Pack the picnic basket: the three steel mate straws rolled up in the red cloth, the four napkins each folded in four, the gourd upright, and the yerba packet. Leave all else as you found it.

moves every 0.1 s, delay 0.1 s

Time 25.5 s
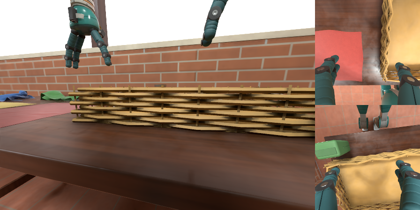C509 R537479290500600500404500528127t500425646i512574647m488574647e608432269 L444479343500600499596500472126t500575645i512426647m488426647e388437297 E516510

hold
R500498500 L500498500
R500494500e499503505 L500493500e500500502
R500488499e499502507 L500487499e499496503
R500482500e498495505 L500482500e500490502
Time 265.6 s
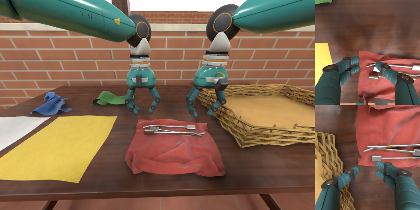C528 R538548327500600500400500504036t500473646i512526647m488526647e596474282 L487550335501600500600499496036t500527646i512474647m488474647e429475290 E500529

R504513500t500505499i500496499m500496499 L500510503500505501500
R505516501501500501500t500503500i500497500m500497500 L501513503500507501500
R505517501t500504499i500496499m500497499 L501515503500508500500
R505516501t500501500i500499500m500499500 L501514504501508500500
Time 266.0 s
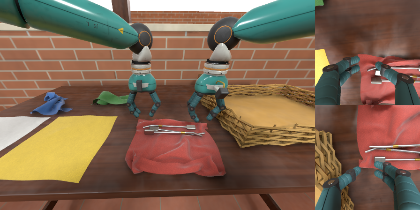C528 R540554327499600501400499504030t500477645i512523647m488523646e597477281 L487555336499600500599501486036t500527646i512474647m488474647e431477290 E500529

R504513500 L500511503501506501500
R502509500500500501500 L500508502500504501500
R501505500 L500504502500502500500
L501501500
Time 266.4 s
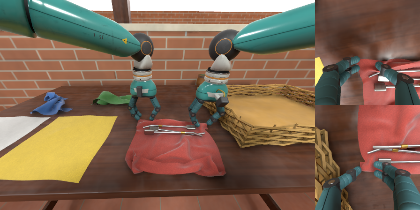C528 R541559327498600500400498504028t500477645i512522646m488522646e598480281 L487559337499600500598502479036t500527646i512474647m488474647e434480290 E500529

R500500500
hold
hold
R501502500 L502501501
R502504499 L503502501
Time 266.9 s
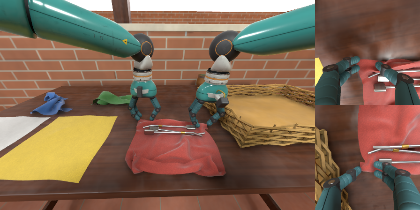C528 R541559327498600501400498504028t500477645i512522646m488522646e598480280 L487559337499600501598501478036t500527646i512474647m488474647e434480290 E500529

L503502500
hold
hold
hold
R500501500
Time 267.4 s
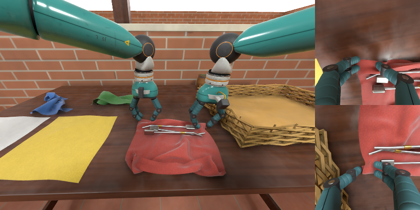C528 R542560327498600500400498504028t500477645i512522646m488522646e598481280 L488560337499600501598501478036t500527646i512474647m488474647e435481290 E500529

R500502500
R500504500
R500504500
R499504500
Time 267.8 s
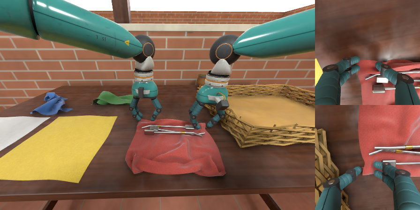C528 R542561327498600501400498504028t500477645i512522646m488522646e598481280 L488560337499600501598501478036t500527646i512474647m488474647e435481290 E500529

R499504500
R500504500
Rt500500501
Rm500500501
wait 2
R500504500500500500500
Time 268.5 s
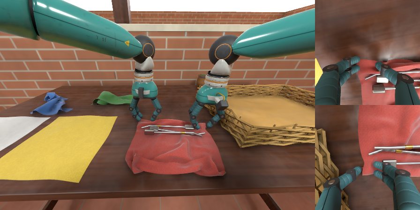C528 R542561327498600501400498504028t500477646i512522646m488522647e598481281 L488560337499600500598501478036t500527646i512474647m488474647e435481290 E500529

R500504500500500499500
hold
R500503500500500499500
hold
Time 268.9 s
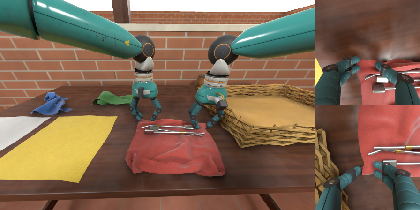C528 R542561327499600501400499504028t500477646i512522646m488522647e597481281 L488560337499600500598501478036t500527646i512474647m488474647e435481290 E500529

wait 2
Rt500503499i500499500m500499500
Rt500507498i500496499m500496499
R500503500t500511496i500493498m500493498
R500503500500500501500t500512496i500491498m500491498
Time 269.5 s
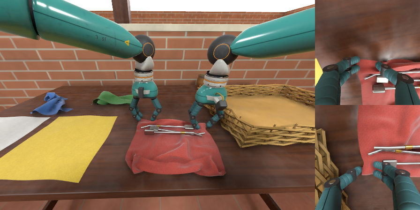C528 R541561327500600501400500504024t500479645i512521646m488520646e597481281 L488560337499600501598501478036t500527646i512474647m488474647e435481290 E500529

R500503500t500510497i500492498m500492498
Rm500493498
R500502500t500505499i500495499m500494499
R499503500
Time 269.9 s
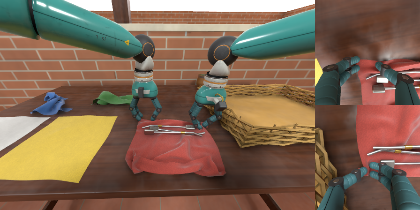C528 R541561327499600501400498504003t500492641i512512644m488511644e597482281 L488560337499600501598501478036t500527646i512474647m488474647e435481290 E500529

R499503500500500501500t500503500i500496500m500496500
Rt500504499m500496500 L500501500
R500504499i500497500
Rt500504499i500496500m500496500
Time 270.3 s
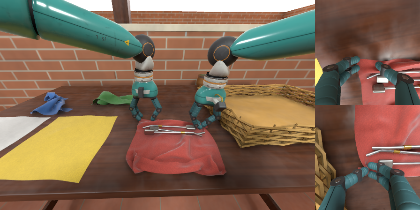C528 R541562327498600501400497504000t500494642i512509644m488508644e597482281 L488560337499600501598501478036t500527646i512474647m488474647e435481290 E500529

R500504499499500500500i500496499m500496499
Rt500505498
Rt500506498i500496499m500496499
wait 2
Rm500495499
hold
Rt500506498
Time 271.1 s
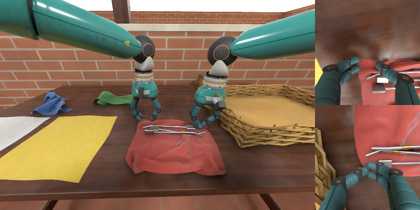C528 R540561327497600501400497504000t500494643i512507644m488506644e597482281 L488560337499600501598501478036t500527646i512474647m488474647e435481290 E500529

Ri500495499
L500501501
Rt500507497i500495498m500495498 L500502501
L500503500
Rm500494498 L500504500
L500504500
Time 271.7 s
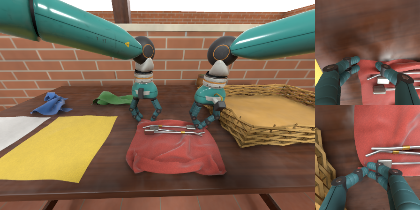C528 R540561327497600501400497504000t500494643i512507644m488506644e597482281 L488561337499600501598501478036t500527646i512474647m488474646e435481290 E500529

L500505500
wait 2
Lt500498500i500502500m500501500
L501504500t500493498i500505499m500505499
L501504500500500501500t500488497i500509498m500509498
Lt500487496i500509497m500509498
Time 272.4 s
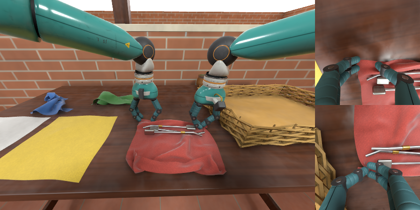C528 R540561327497600501400497504000t500494643i512507644m488506644e597482281 L489561337499600501598501478033t500525645i512476646m488475646e435481290 E500529

L501503500i500508498m500508499
Lt500494499i500506499m500506500
L502502500500500501500t500495500i500505500m500505500
L502503500t500495500i500504500m500504500
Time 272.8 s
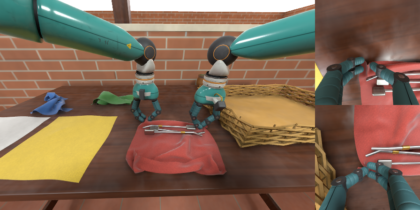C528 R540561327497600501400497504000t500494643i512507644m488506644e597482281 L489562337498600501598502478011t500513642i512486644m488485644e436482290 E500529

Lt500495499i500504500m500504500
L500504500t500495499i500504499m500504500
L500504500501500501500i500504499m500504500
Lt500496499i500504499
